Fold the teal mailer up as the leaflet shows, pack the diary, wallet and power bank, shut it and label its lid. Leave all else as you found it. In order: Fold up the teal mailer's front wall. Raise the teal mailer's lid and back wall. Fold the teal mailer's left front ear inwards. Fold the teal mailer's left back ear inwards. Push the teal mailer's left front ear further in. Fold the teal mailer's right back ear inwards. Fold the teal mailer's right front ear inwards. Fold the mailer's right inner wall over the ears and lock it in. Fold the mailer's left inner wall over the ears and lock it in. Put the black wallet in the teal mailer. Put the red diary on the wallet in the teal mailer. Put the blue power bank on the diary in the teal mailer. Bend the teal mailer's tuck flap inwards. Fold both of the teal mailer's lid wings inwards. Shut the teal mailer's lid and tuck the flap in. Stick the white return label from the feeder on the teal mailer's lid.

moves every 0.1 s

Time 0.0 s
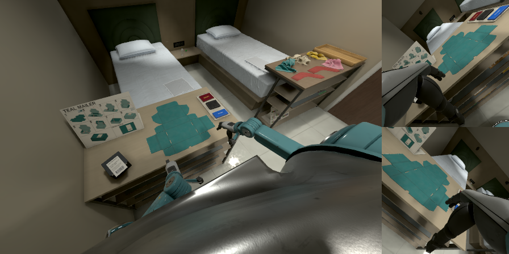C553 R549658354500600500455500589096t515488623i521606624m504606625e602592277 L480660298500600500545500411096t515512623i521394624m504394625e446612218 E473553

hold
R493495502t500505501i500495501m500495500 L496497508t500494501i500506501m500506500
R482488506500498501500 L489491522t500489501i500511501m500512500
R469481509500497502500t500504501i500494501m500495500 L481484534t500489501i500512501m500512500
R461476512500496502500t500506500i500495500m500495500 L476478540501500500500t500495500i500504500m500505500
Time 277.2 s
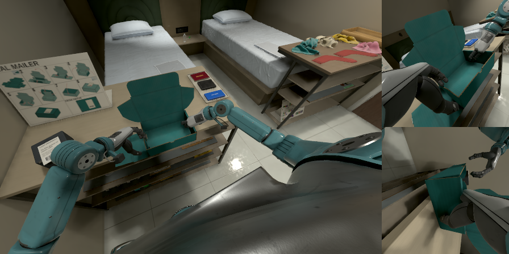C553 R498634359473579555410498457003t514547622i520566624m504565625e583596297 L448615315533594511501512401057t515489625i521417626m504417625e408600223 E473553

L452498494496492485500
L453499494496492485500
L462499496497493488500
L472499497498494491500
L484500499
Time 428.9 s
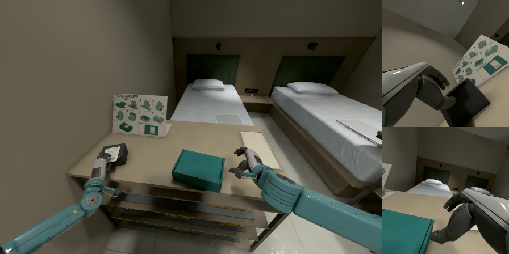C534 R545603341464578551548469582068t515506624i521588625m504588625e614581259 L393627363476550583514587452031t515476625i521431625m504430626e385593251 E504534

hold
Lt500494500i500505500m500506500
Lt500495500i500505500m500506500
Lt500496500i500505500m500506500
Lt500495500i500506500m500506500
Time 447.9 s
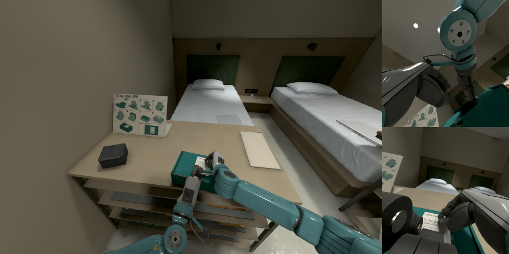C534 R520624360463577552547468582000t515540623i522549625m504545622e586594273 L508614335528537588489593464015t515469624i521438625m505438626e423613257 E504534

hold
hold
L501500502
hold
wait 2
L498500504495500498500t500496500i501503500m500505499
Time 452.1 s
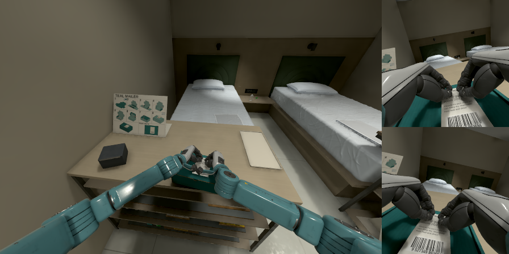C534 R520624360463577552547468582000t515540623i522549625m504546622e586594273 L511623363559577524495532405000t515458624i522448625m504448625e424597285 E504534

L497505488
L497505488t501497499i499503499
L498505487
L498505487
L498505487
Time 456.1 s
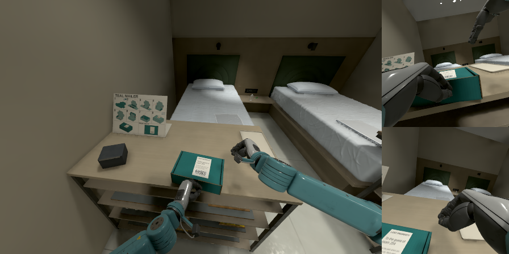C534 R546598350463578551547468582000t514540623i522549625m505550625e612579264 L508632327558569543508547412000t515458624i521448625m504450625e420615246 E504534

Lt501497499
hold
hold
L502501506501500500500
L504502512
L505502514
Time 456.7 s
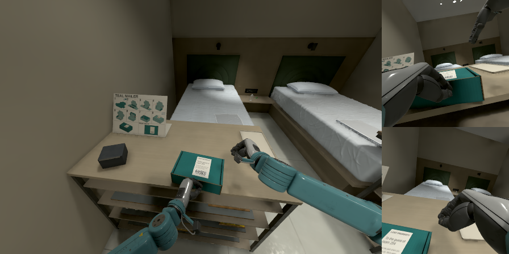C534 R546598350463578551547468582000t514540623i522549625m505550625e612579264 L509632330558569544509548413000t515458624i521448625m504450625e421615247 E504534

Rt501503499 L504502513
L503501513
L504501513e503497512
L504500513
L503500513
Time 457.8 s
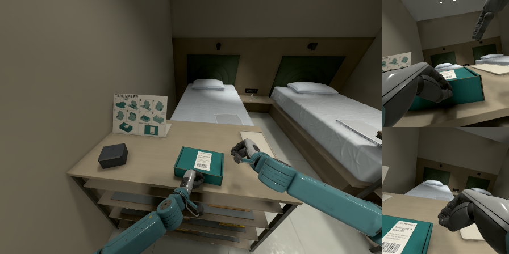C534 R546598350463578551547468582000t514540623i522550625m505550625e612579264 L512633341558569544509548413000t515458624i521448625m504451624e426614256 E504534

hold
R504497499t501499500i500502500m500503501 L499496501t501500500i500499500m500496501
R511491497t501484502i500514503m499516503 L497489504t500516502i501485502m499483503
R518485495t501467502i502533502m499533502 L490481504t500533501i500468501m499465503
R523481494t500466500i500536500m500533500 L482476501t500532500i499467499m500466500
R523481494i499524498 L476473498t500524499i500475498e470489507
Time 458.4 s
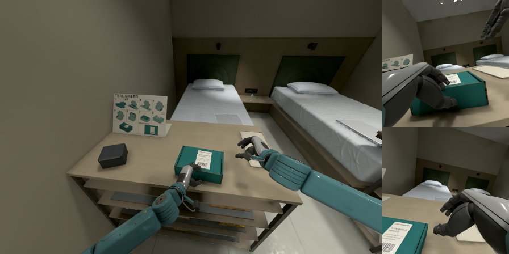C534 R553593349463578551547468582051t515513626i523579628m504579627e617575260 L507626342558569544509548413050t515485626i522420627m503420627e421612258 E504534

R519485495i498512497m500511498 L473471497500501500500i499489498m501489498
R512490497 L472470499t500506499
Rm500503499 L471471502i500499500
R501499500 L469472506
L466471512
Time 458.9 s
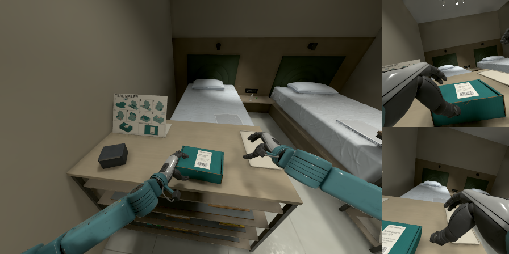C534 R558588347463578551547468582073t515503624i521591625m504591625e621571257 L492611342558569543508548413073t515497624i521409625m504409625e405604262 E504534

L465471516e468473511
L465473519e469470511
L469477519e475473509
L475481515e481479506
L484487510e488486503
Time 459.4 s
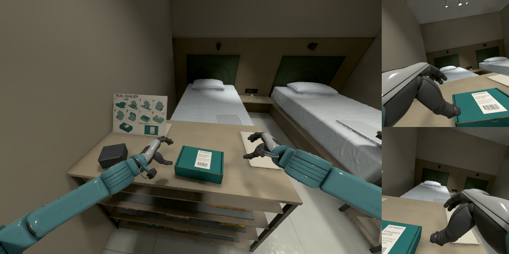C534 R558588347463578551547468582074t515503624i521591625m504591625e621571257 L476597351558569543508548413073t515497624i521409625m504409625e391590267 E504534

L493494505e495494501
L498499501e499499500
Le500501499
hold
hold
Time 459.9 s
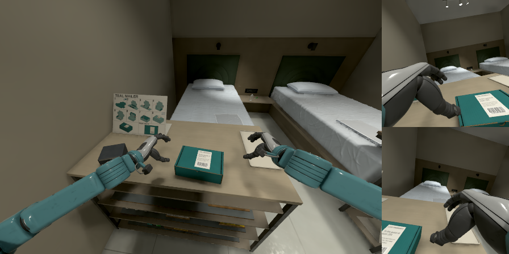C534 R558588347463578551547468582074t515503624i521591625m504591625e621571257 L474596352558569543508548413073t515497624i521409625m504409625e389589267 E504534

hold
hold
hold
hold
hold
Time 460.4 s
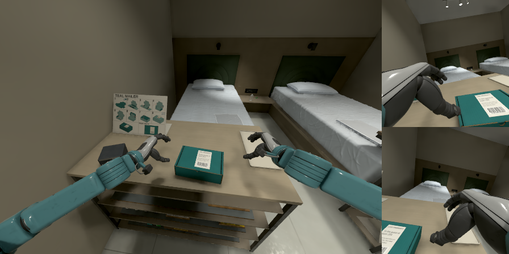C534 R558588347463578551547468582074t515503624i521591625m504591625e621571257 L474596352558569543508548413073t515497624i521409625m504409625e389589267 E504534

done
